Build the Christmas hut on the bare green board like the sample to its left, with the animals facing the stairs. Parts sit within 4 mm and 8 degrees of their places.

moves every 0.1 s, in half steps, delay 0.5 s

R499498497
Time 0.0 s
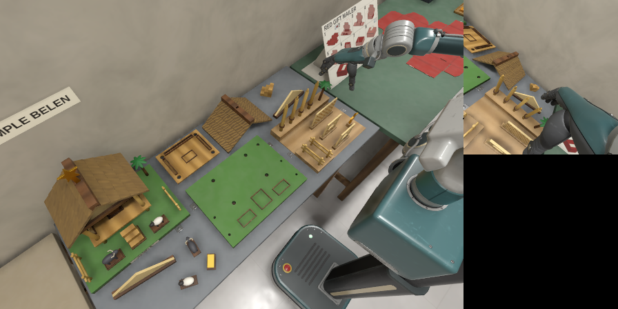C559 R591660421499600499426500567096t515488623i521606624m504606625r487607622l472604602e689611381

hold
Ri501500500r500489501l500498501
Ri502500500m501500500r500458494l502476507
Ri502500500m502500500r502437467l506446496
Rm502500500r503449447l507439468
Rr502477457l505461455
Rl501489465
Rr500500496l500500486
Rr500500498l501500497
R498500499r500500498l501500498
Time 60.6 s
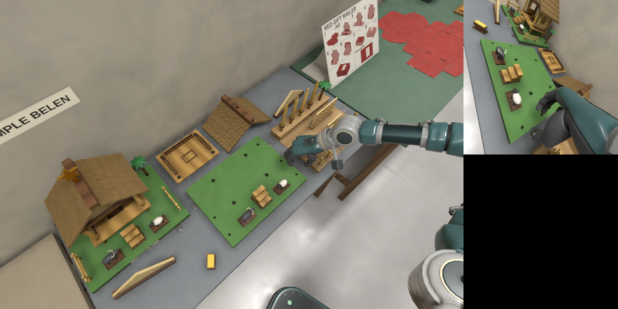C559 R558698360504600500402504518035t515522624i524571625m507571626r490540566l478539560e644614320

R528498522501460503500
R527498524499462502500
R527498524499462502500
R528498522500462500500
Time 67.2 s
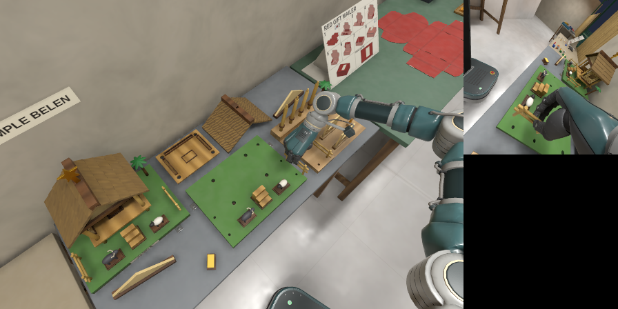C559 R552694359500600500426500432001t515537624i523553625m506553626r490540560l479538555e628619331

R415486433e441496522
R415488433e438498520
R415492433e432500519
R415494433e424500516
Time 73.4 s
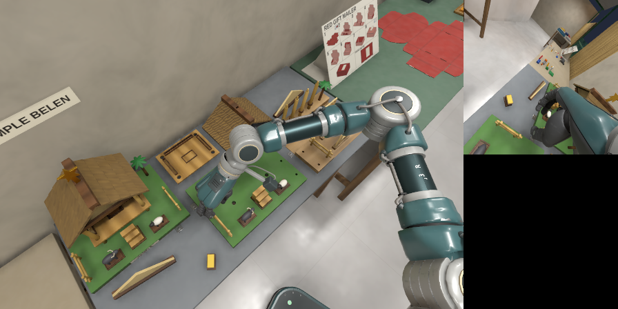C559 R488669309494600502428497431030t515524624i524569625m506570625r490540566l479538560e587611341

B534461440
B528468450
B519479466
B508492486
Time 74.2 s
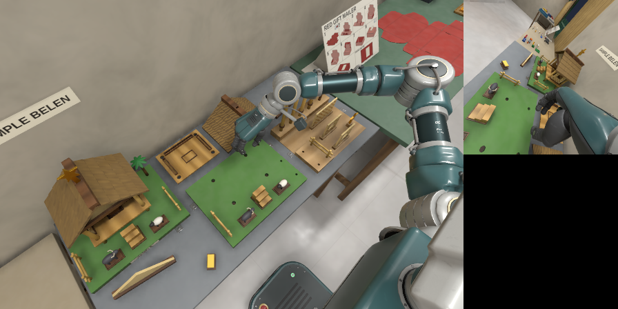C559 R513670361494600503413497451030t515524624i524569625m506570625r490540566l479538560e615611364

hold
hold
hold
hold
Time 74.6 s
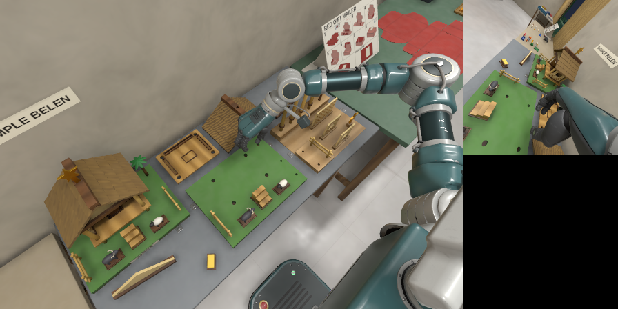C559 R514669360495600504412497452030t515524624i524569625m506570625r490540566l479538560e617611366

hold
hold
R517504503500498500500
R537512509
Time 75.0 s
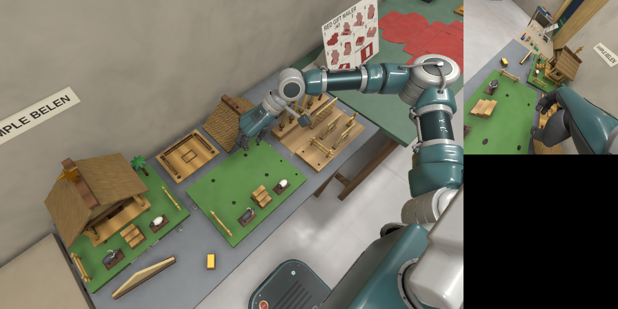C559 R514669362495600503412497452030t515524624i524569625m506570625r490540566l479538560e618611366

R567524518499494497500
R586532525499492497500
R597536530499490497500
R600538529499490497500
R601538527498490496500
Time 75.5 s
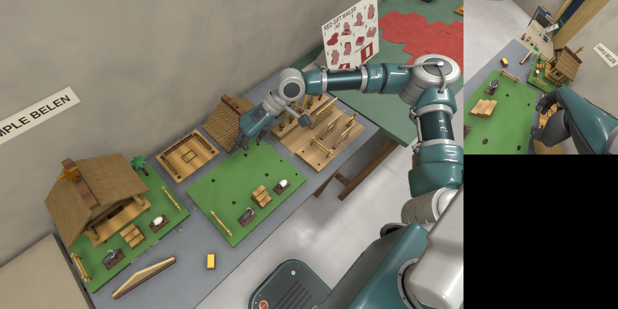C559 R515669362495600503413497452030t515524624i524569625m506570625r490540566l479538560e618612366

R600538529498490496500
R601538530499490497500
R601538530499490497500
R600538529499490497500
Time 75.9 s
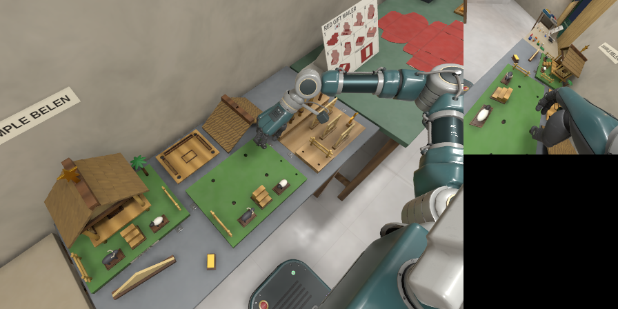C559 R532676368496600503415498447030t515524624i524569625m506570625r490540566l479538560e631616362

R600538529499490497500
R598538528499490497500
R592536526499492497500
R573540522500494496500
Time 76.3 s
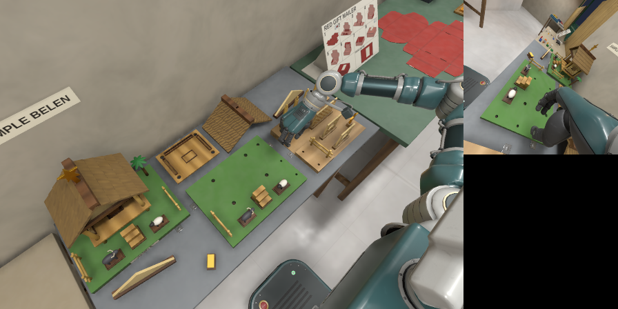C559 R553684375497600501419498441030t515524624i524569625m506570625r490540566l479538560e643619355

R553542514499494497500
R527538505
R509528501
R501514498501500498500
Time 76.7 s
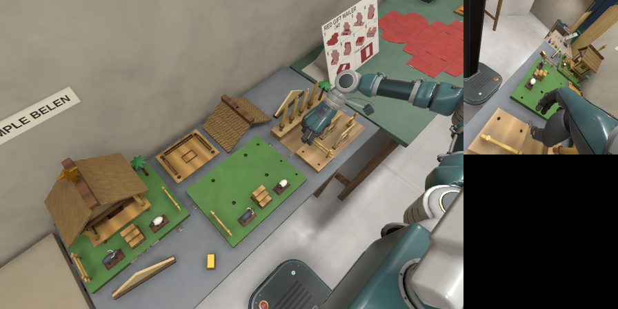C559 R573692382498600500423499436030t515524624i524569625m506570625r490540566l479538560e650619350

R499504497
hold
hold
R499508497t500505500i500497500m500495500
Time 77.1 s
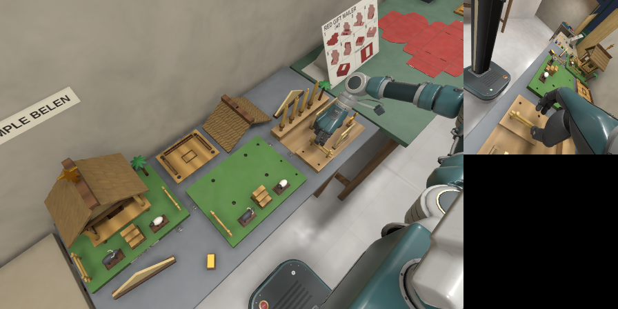C559 R585701386499600500426499433030t515524624i524569625m506570625r490540566l479538560e651620349

R499518497
R499528497t500505500i500497500m500495500
R499530497t500504500i500497501m500495500
R499524497t500504500i500497500m500495500
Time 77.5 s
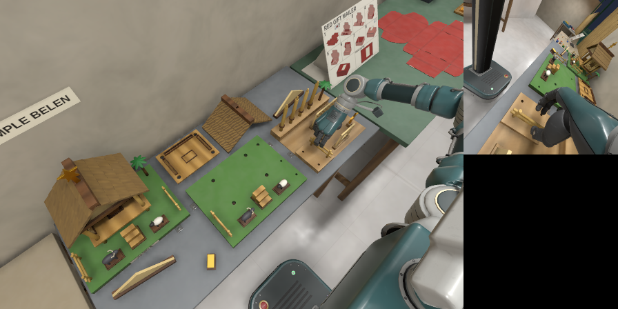C559 R586703386500600500426500433030t515524624i524569625m506570625r490540566l479538560e650621350

R499514497t500504500i500496500m500495500
R499506497t500504500i500495500m500495500
Rt500504500i500496500m500495500
Rt500504500i500495500m500495500
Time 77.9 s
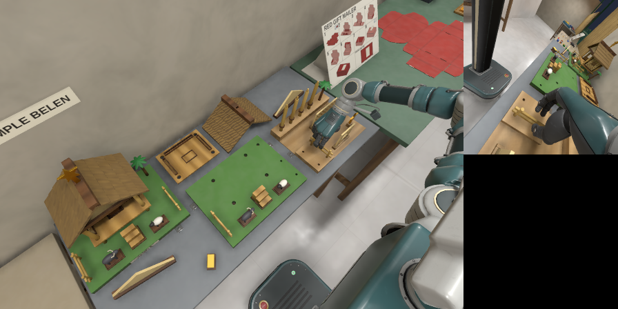C559 R585707386500600500426500433021t515529624i524566625m506564625r490540566l479538560e649622351

Rt500504500i500495500m500495500
Rt500505500i500495500m500495500
Rt499500500i500495500m500500499
Ri500495500
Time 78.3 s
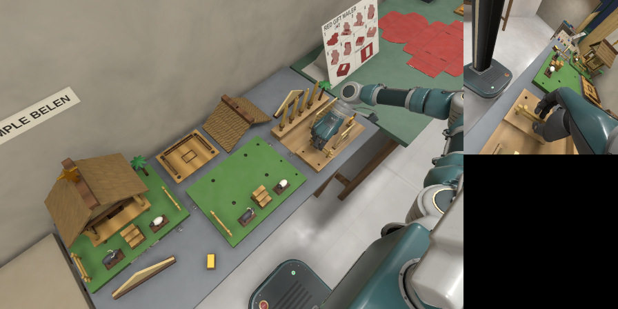C559 R585710386500600500426500433011t515534624i524561625m506558625r490540566l479538560e648623351

Rt500508498i499498499m499495498l500501500
Rt501515495i499496497m499492497r500500497l500501498
Rt502519493i498494496m499490496l501500497
Rr500500497l501501497
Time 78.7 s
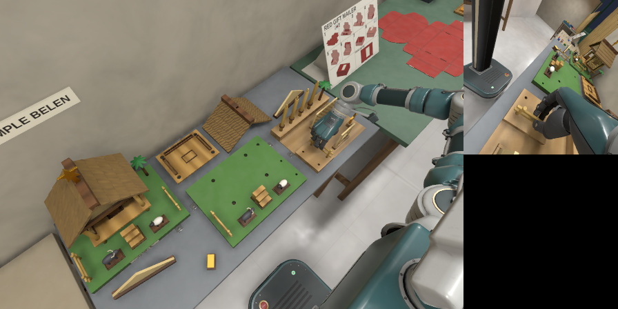C559 R585710386500600500426500433003t515536625i524555626m507554626r490540566l479538560e648623351

Rr500500497l501501497
Rt502516494m500493497l501499498
hold
hold
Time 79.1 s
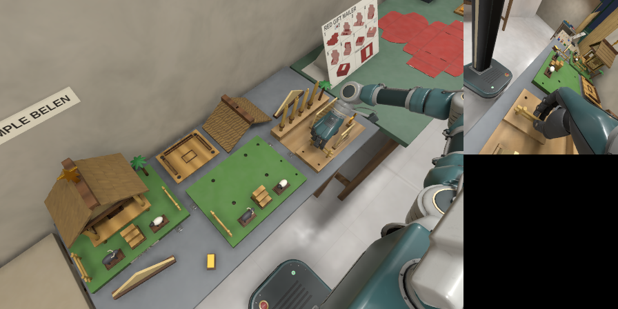C559 R585710386500600500426500433002t515537625i524554625m506554626r490540564l478539558e648623351

Rl501499499
hold
Ri499493498m499494497
hold
hold
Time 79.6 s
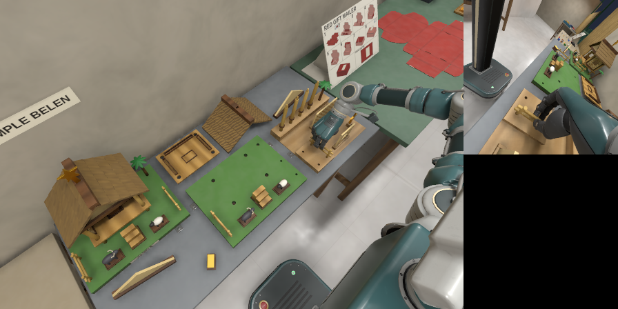C559 R585710386500600500426500433001t515538624i523554625m507554626r490540561l479538555e648623351

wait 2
R499490497
R500478496
R499468497
R498462496
R493454493
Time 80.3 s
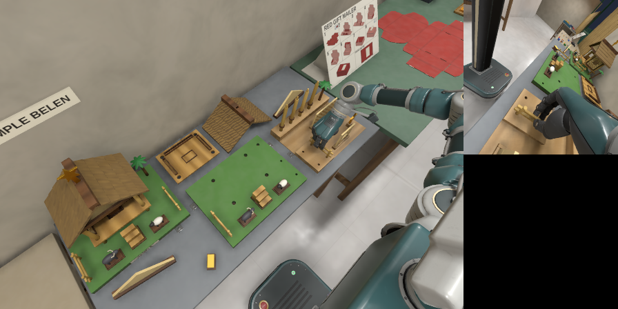C559 R585710386500600500426500433001t515538624i524554625m506554626r490540561l480538554e648623351

R482452487
R456466473
R431482459
R411492450
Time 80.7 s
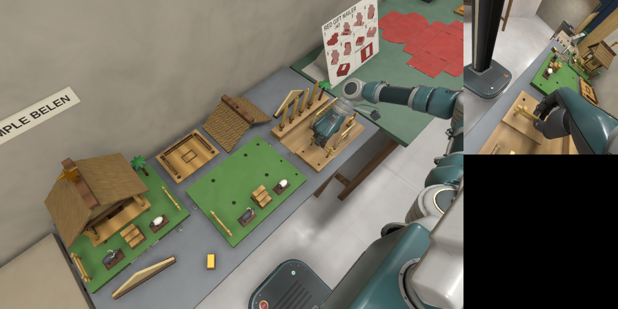C559 R585706386500600500426500433001t515538624i524555625m506554626r490540561l480538554e649622350

R403498444
R406498444
R414502449e461502528
R435514460
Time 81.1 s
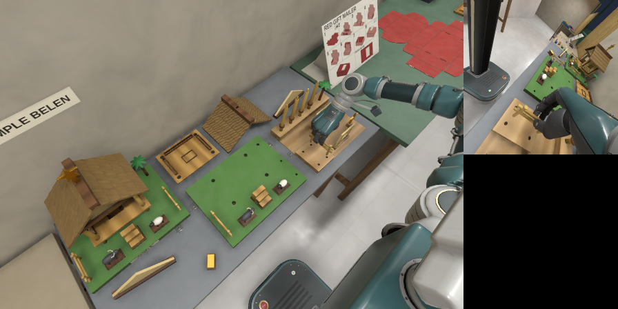C559 R579698382500600500426500433001t515538624i524555625m506554626r490540561l480538554e651620349

R458526474
R481532486
R494528494
R499516497
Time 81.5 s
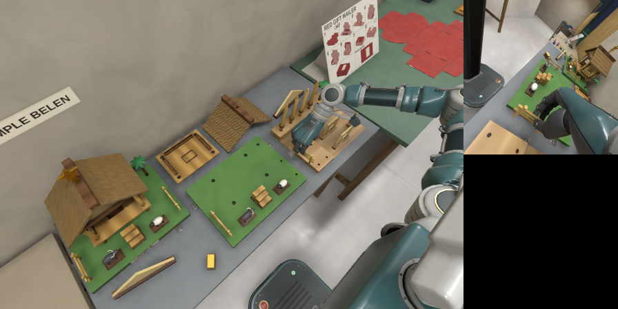C559 R560697371500600500426500433001t515538624i524555625m506554626r490540561l480538554e645622354

R502506497
hold
hold
hold
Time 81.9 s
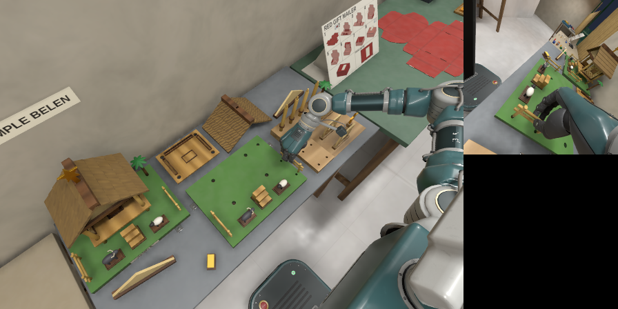C559 R552703367500600500426500433001t515538624i524555625m506554626r490540561l480538554e638623358

R499500497500500504500
R501502498499500509500
R504502498499498509500
R504502498497498508500
hold
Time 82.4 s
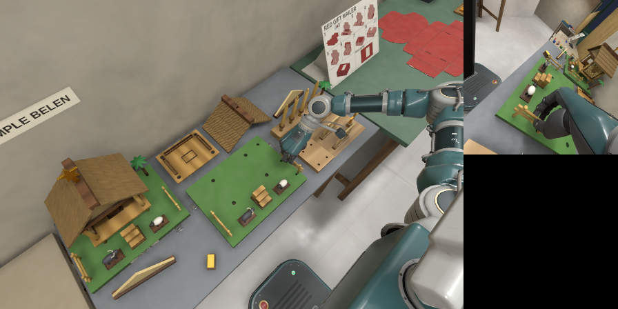C559 R553704367500600500426500433001t515538624i524555625m506554626r490540561l480538554e638624358

R499502497
R498504496
R499506497
R499508497
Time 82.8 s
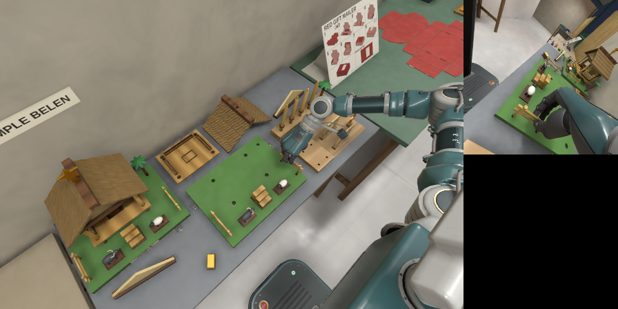C559 R553705367495600499427496432001t515538624i524555625m506554626r490540561l480538554e639624357

R499510497
R499510497
R499510497
R499508497
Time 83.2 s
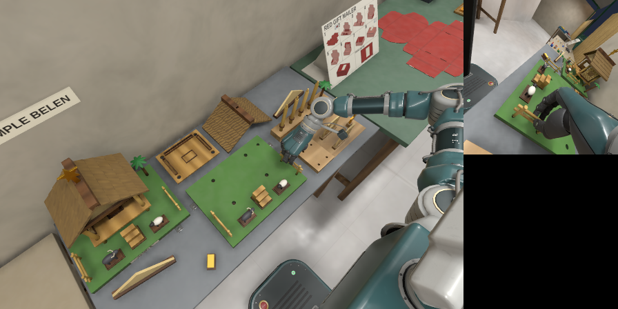C559 R553706367494600498427494432001t515538624i524555625m506554626r490540561l480538554e639625357

R499508497
R499508497
R499508497
hold
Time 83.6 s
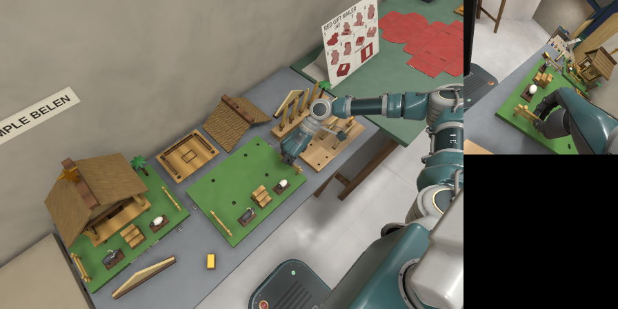C559 R553708367494600498427494432001t515538624i524555625m506554626r490540561l480538554e638626357

R499498497
hold
hold
hold
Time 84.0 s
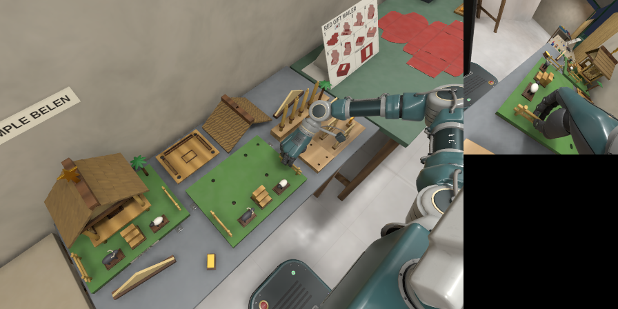C559 R553710367494600498427494432001t515538624i524555625m506554626r490540561l480538554e638626358

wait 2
Rl499500500
R502498497t501507498i499497499m500497499l499500500
Rt500499500i500501500m500501500l501500500
Rl501500500
R499498497t500499500i500502500m500502500
Rt500498500i500502500m500502500
R499496497t500497500i500503500m500503500
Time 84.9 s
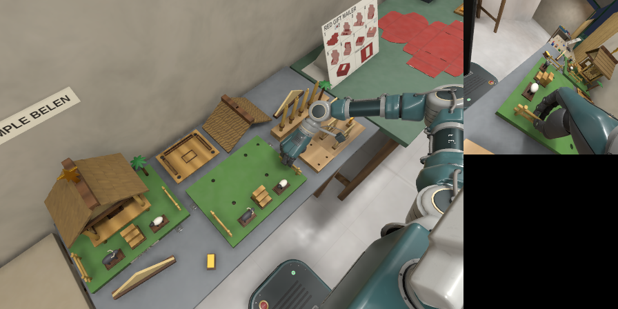C559 R553710367494600498427494432001t515538624i524555625m506554626r490540561l479538554e638626358

R499480497t500491500i500508500m500509500r500500502l500500501
R499462497t500487500i500513500m500514499r500501503l500501503
R498442499500502500500t500483500i500517500m500517499r500501503l500500503
R502432504500504500500t500486500i500514500m500514500r500500502
R508440517500512500500m500508500r500500502l500500502
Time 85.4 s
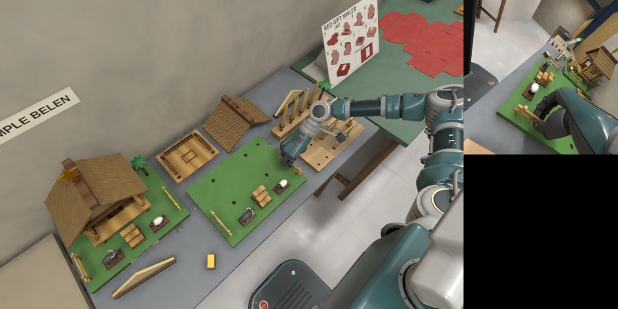C559 R553710367494600498427494432006t515536624i524557626m506557626r490540561l479538554e638626358

R515454533500522500500
R521464546501532498500t500499500r500500502
R525464555499536497500l500501501
R527464559499538497500
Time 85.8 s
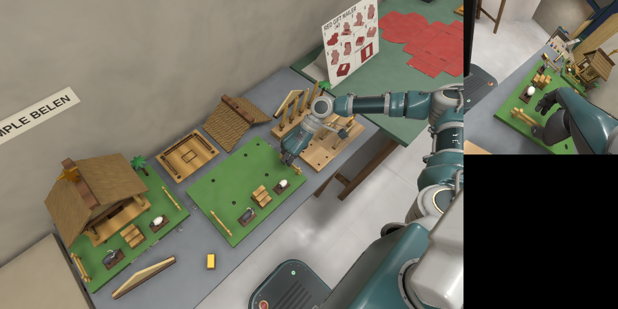C559 R553703367494600498426494433032t515523625i524570626m506571625r490541563l479538557e640624357

R525462558500538500500
R527464559501540498500
R525462558501540498500
R527464559501540498500
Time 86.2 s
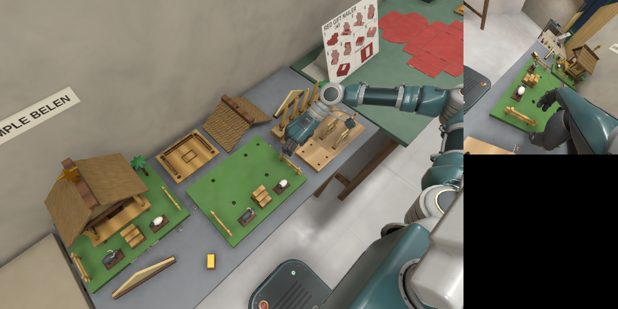C559 R555693374494600499417494444049t515515624i524578626m506579625r490541565l479538559e645621354

R526464556501538498500
R527464559501538498500
R525466558501538498500
R525470558498538499500
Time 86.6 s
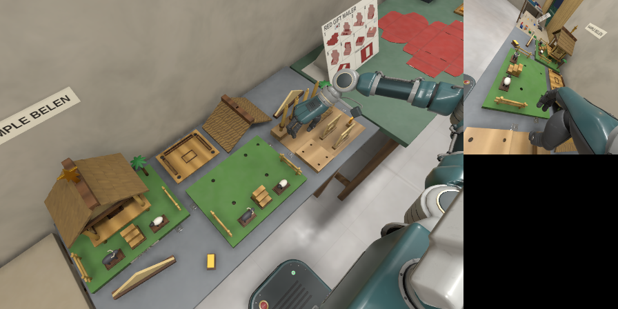C559 R561685387495600500405495469049t515515625i524578626m506579625r490540566l478539559e650620350

R525474558498538499500
R525476558501540498500
R525478558501540498500
R528480557499538497500
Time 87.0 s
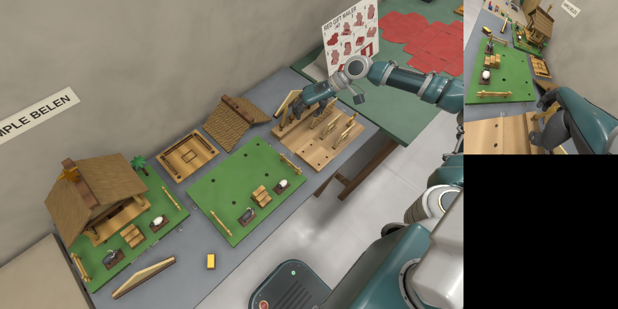C559 R566678400496600501400496497049t515515625i524578626m506579625r490540566l478539559e652618348

R525484558499538497500
R525486558501538498500
R525488558500538500500
R526488556500538500500
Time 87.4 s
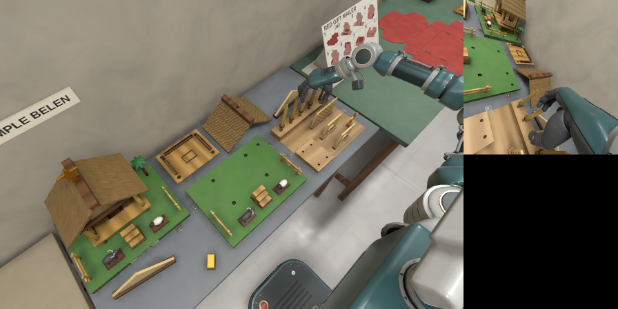C559 R571673413497600501403497525049t515515625i524578626m506579625r490540566l478539559e652618348

R524492553498536499500
R519502542501528498500
R513514529501520498500
R508522514501512498500
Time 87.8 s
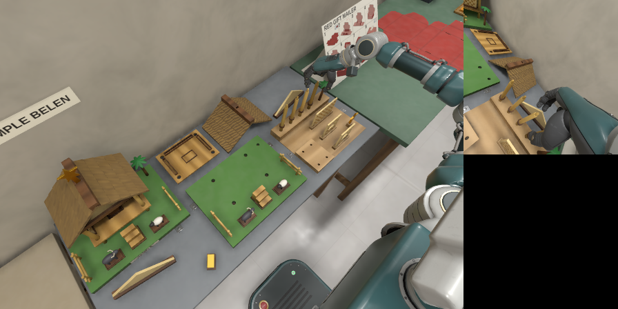C559 R577670426499600501414499551049t515515625i524578626m506579625r490540566l478539559e650618350

R503524502
R502516497
hold
hold
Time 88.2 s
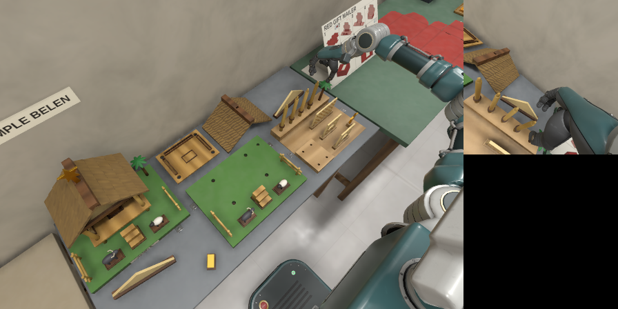C559 R581669438499600500429500570049t515515625i524578626m506579625r490540566l478539559e646618353

hold
R498508496t500506500i500494500m500494500
R499520497t500512500i500488500m500489500
R499538497t500512500i500487500m500488500
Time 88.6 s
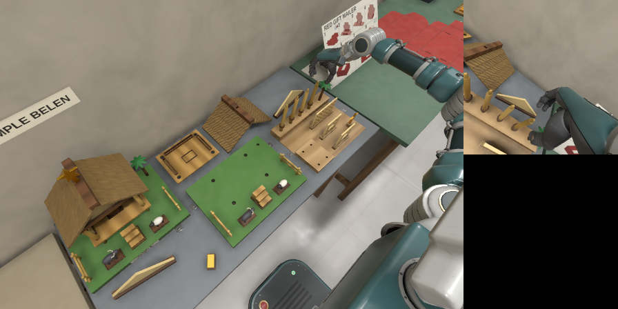C559 R583673440500600500433500574049t515515625i524578626m506579625r490540566l478539559e645619354

R498550499t500511500i500487500m500488500
R498558496t500511500i500493500m500488500
R498558496t500509500i500493500m500495500
R500548496t500504500m500496500
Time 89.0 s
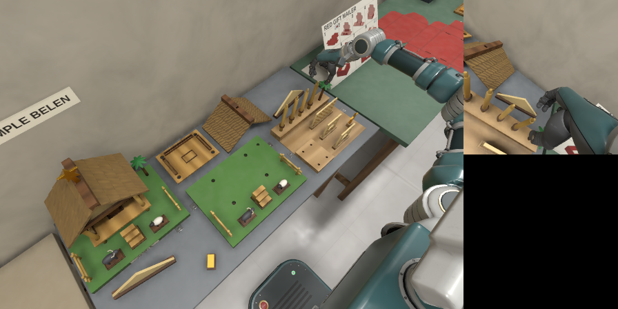C559 R583675440500600500433500574043t515518625i524575626m506575625r490540566l478539559e645619354

R499536497t500502499i499497499m500498499
R499524497t500506497i499495498m500495498r500500498l501500499
R499516494t501511497i499494498m500494498r500500497l501500497
R500506496t501512496i499494498m500494498
